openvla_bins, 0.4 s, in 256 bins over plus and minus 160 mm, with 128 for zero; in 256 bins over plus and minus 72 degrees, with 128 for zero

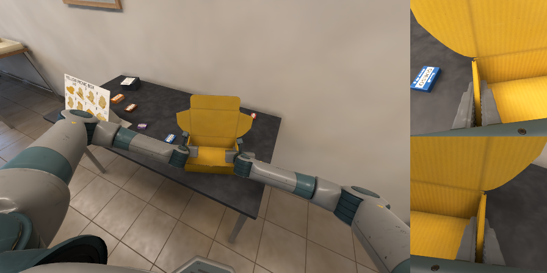R 167 69 871, 7 -17 98, 100 5 -7, 9. L -87 48 883, 7 -13 99, 100 6 -6, 9. Base. Head 15 46. Camera 709, 0 -69 -72

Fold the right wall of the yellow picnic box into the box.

128 128 128 128 128 128 8 127 134 133 132 127 129 0 128 128 128 128 128
